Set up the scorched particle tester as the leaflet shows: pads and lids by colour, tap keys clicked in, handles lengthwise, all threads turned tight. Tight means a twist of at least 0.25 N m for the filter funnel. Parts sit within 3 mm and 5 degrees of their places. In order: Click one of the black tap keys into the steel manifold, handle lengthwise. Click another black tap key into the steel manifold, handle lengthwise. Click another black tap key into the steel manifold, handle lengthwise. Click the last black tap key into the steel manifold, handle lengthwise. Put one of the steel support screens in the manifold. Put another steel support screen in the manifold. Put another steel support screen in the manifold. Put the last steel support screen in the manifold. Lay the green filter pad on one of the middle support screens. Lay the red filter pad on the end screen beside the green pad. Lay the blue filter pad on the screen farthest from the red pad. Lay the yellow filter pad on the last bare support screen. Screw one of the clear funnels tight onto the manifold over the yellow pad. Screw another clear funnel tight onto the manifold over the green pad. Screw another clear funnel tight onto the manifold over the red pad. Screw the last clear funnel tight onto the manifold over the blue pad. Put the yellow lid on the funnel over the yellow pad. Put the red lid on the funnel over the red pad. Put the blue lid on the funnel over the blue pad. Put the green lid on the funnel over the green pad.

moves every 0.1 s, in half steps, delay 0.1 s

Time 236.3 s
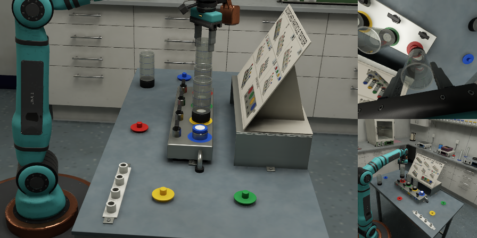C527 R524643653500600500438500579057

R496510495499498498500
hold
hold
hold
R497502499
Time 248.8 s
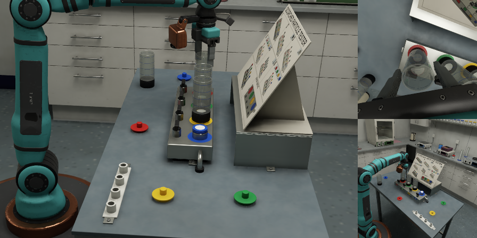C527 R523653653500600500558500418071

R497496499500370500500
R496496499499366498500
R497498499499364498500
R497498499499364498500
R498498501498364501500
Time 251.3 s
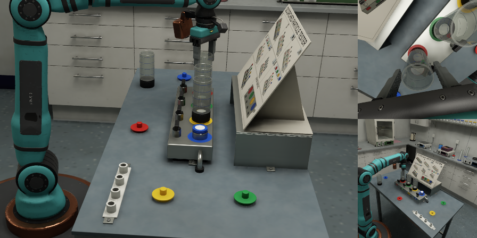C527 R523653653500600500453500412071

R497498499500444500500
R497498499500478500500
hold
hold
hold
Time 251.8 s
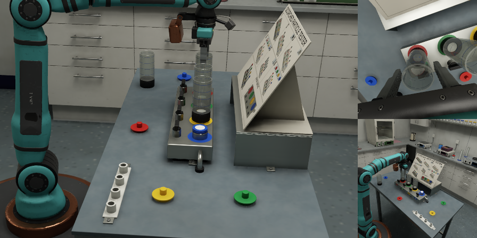C527 R523653653500600500485500401071

R496496499500500500460
R496496499500500500460
R497498499500500500460
R498498501500500500490
R498498501500522500490
R498498501500560500490
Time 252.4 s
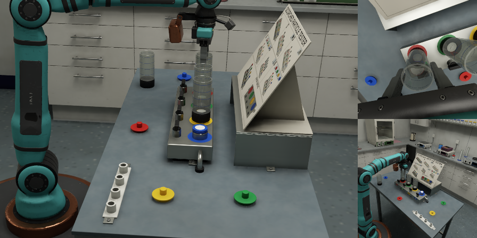C527 R523653652500600500485500401057

R498498501500596500500
R498498501500620500500
R498498501499632498500
R498498501499636498500
R498498501499636498500
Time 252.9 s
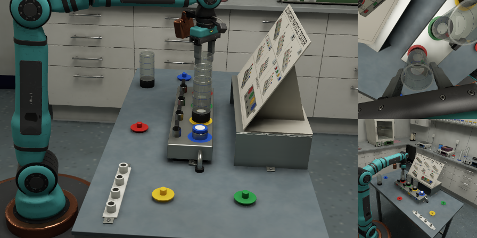C527 R523653652500600500419500441057

R498498501499636498500
R498498501499636498500
R498498501499638498500
R498498501499638498500
R499498503499638498500
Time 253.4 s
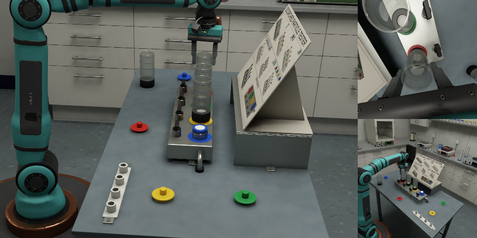C527 R523653652500600500408500540057

R499498503499636498500
R499498503499636498500
R500498500499636498500
R500498500499636498500
R500498500499638498500
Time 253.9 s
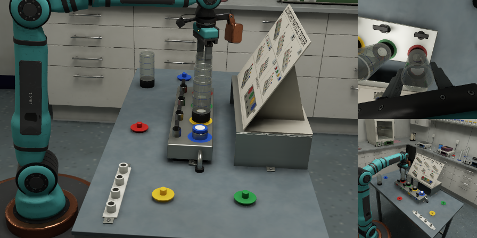C527 R523653652500600500489500599057

R500498500499638498500
R500498500499638498500
R500498500499636498500
R500498500499636498500
R500498500499636498500
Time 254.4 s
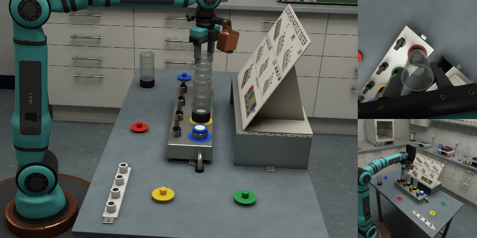C527 R523653653500600500580500560057

R500498500499636498500
R498498501500638500500
R498498501500638500500
R498498501500638500500
R497498499500632500500
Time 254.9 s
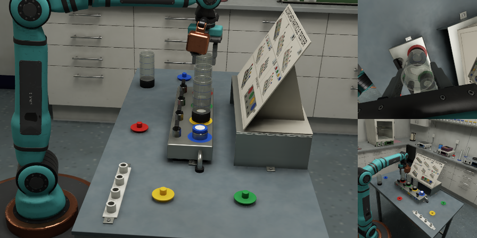C527 R523654653500600500592500460057

R497496499500624500500
R497496499500598500500
R498496501500558500500
hold
hold
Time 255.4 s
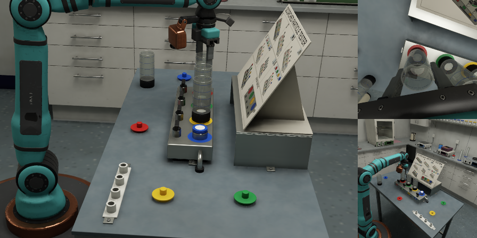C527 R523654652500600500540500408057

hold
hold
R498496501500498500514
hold
hold
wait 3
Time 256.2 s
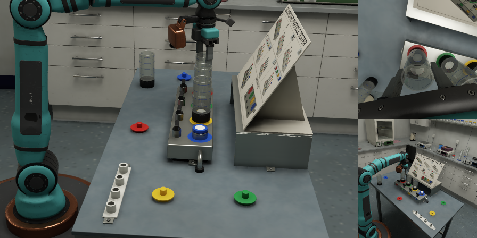C527 R523654653500600500540500408071

hold
hold
R496498499500476500500
R496498499500434500500
R497498499500394500500
R497498499500374500500
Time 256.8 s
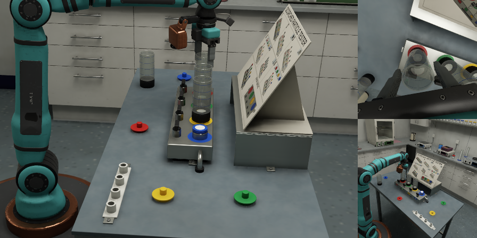C527 R523654653500600500560500420071

R497498499500366500500
R497496499499366498500
R497496499499364498500
R496496499499364498500
R496498501500364500500
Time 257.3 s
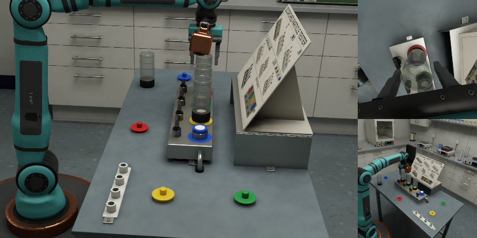C527 R523653652500600500600500510071

R498498501500364500500
R498498501500366500500
R497496499500366500500
R496496499499366498500
R497496499499364498500
